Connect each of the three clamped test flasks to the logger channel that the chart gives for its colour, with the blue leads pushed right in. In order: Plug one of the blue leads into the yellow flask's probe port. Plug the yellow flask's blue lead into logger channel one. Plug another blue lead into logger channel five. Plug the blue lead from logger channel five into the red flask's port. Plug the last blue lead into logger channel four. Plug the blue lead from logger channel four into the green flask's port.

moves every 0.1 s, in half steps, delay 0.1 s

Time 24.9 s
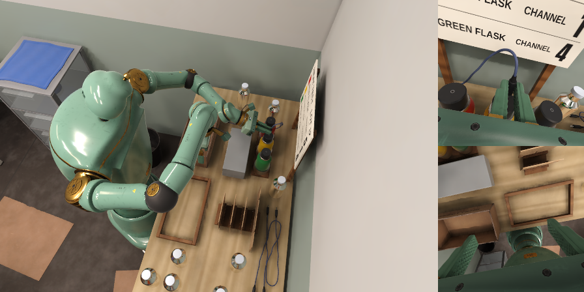C559 R492748393499600500482500402110e465698327 L567782439592535481480500402010e470771504

hold
hold
hold
hold
hold
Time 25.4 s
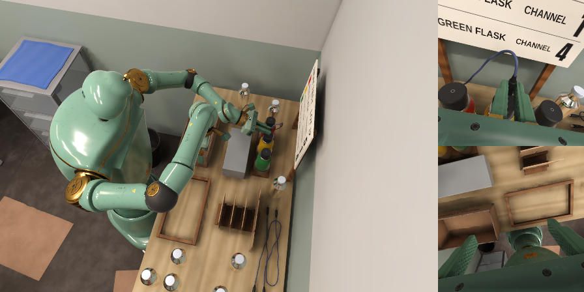C559 R492748393499600500482500402110e465698327 L567782439592535481480500402010e470771504

L499502502
L500504504
L500506504
L501508503
L500512500
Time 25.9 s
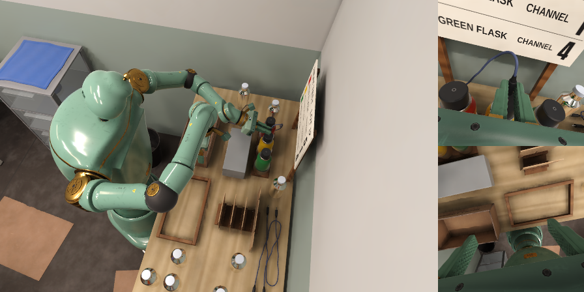C559 R492748393499600500482500402110e465698327 L567783439592535481480500402010e470771504

L498514499
L498516499
L497520501
L500526500
L500528500
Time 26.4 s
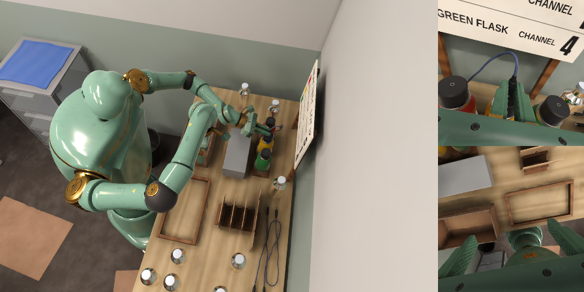C559 R492748393499600500482500402110e465698327 L567787439592534481480500402010e469773504

L500526500
L500518500
L500508500
L500498500
L500496500
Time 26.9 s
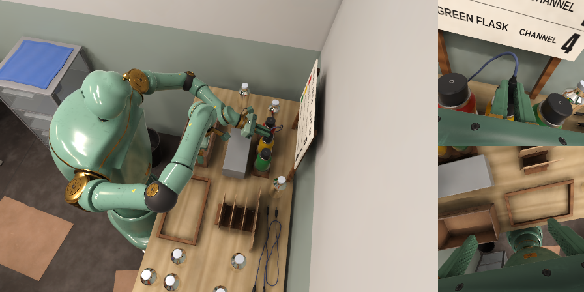C559 R492748393499600500482500402110e465699327 L567788439592534481480500402010e468774504

hold
hold
hold
L500496500501500498518
hold
hold
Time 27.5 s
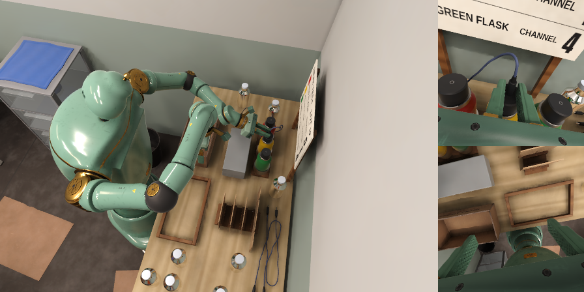C559 R492748393499600500482500402110e465698327 L567787439592535481480500402029e469773504

hold
L496500500
L480496504
L462492508499502502500
L443492516500510504500e472476551
L433494523501520507500e464456567
